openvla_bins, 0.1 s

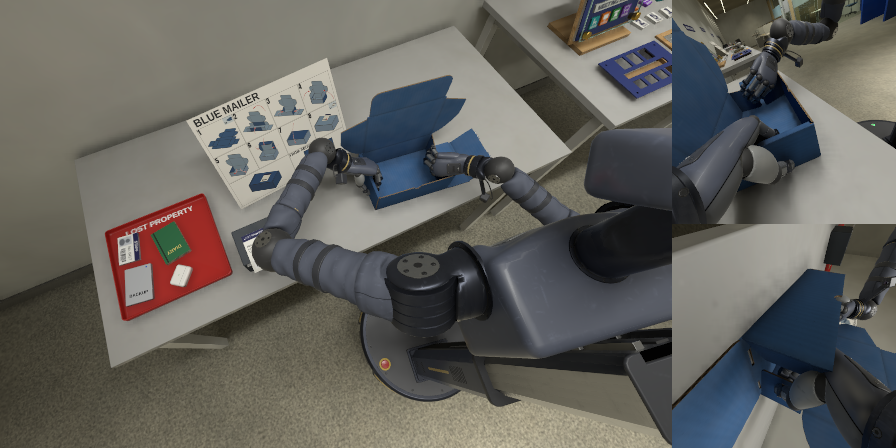R 315 -216 996, -17 -57 80, -96 28 0, 0, tips 15 39 124, 21 52 126, 5 50 125, -12 48 121, -28 48 109. L 109 -105 960, 23 60 77, -93 36 0, 4, tips 15 -39 125, 21 -57 125, 4 -58 125, -13 -58 122, -28 -59 109. Base. Camera 880, -1 -38 -92

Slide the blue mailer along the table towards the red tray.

123 129 128 129 128 126 0 128 128 128 128 128 128 128 128 128 128 128 128 128 128 128 124 130 127 129 127 126 0 128 128 128 128 128 128 128 128 128 128 128 128 128 128 128 128 128 128
